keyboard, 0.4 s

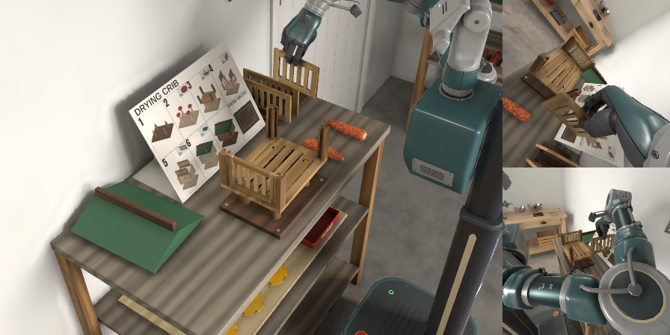R 113 939 1457, -18 97 16, -55 3 -83, 4, tips 16 40 124, 21 59 124, 4 58 122, -10 40 66, -22 39 59. Base. Camera 2063, -1 68 73, 100 2 0

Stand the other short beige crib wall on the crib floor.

> d2 r32 s96 x4
